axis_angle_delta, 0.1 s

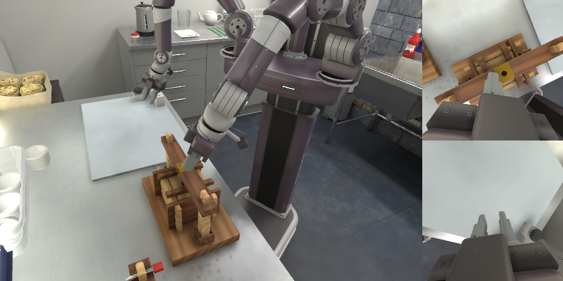R 235 -530 110, 19 -32 -93, 22 -91 36, 28. L 561 -14 212, 18 -37 -91, -90 -44 0, 0. Base. Camera 964 335 673, -67 -46 -58, -59 81 4

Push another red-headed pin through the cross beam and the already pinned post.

right position: -4.5 -3.1 0.0; rotation: 0.53 0.76 0.38 9.3
left position: 0.0 0.0 0.0; rotation: -0.94 -0.27 0.21 0.1
base: 0.0 0.0 0.0
